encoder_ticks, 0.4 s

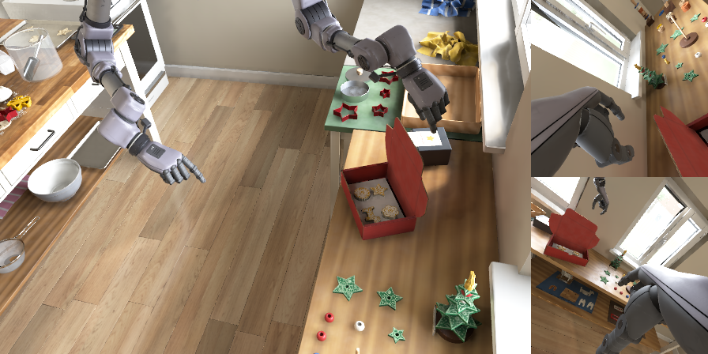R joints -21 23 111 57 -48 -48, 372 -262 289, 19 18 -97, 72 64 26, 71, tips 15 -12 123, 26 104 124, 5 43 74, -11 40 67, -27 38 60. L joints 11 7 89 -6 -56 -9, 569 371 364, 13 33 -94, -99 10 -10, 28, tips 15 -16 124, 23 -76 126, 5 -43 74, -11 -40 66, -27 -38 60. Torso joints 766. Base. Camera 1287 -330 1138, -68 22 -70, 40 91 -10
1814,2308,3312,2701,1501,1503,71,15,-12,123,26,104,124,5,43,74,-11,40,67,-27,38,60,2178,2132,3064,1977,1411,1947,28,15,-16,124,23,-76,126,5,-43,74,-11,-40,66,-27,-38,60,766,0,0,2048

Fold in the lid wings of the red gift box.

1814,2308,3313,2701,1500,1504,71,15,-12,123,26,104,124,5,43,74,-11,40,67,-27,38,60,2178,2131,3065,1975,1409,1947,28,15,-17,124,23,-76,125,5,-44,74,-11,-40,67,-27,-38,60,766,76,-22,2190
